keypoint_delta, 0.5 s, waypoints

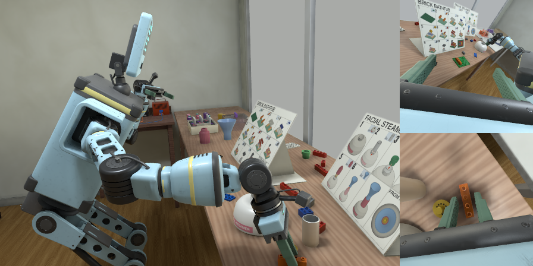R 180 453 607, 36 92 -13, -31 -1 -95, 31. L -202 171 1559, 65 22 -73, -69 -24 -68, 110. Base. Camera 478, -2 24 97, 100 7 0

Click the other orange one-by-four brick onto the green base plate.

R500501500491500470510501529 L500500500
